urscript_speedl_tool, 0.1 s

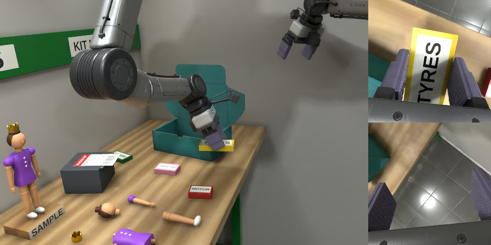R 359 141 1077, -28 89 36, 91 12 40, 94. L 76 353 875, 43 90 -9, -20 0 -98, 49. Base. Camera 445, -2 31 95, 100 7 0

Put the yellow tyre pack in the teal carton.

speedl(in_tool([0.000, 0.000, 0.000, 0.00, 0.00, 0.00]), a=5) # right
rq_move(0) # right
speedl(in_tool([-0.063, -0.207, -0.102, 0.27, -0.02, -0.56]), a=5) # left
rq_move(133) # left
set_base([0.000, 0.000, 0.00])
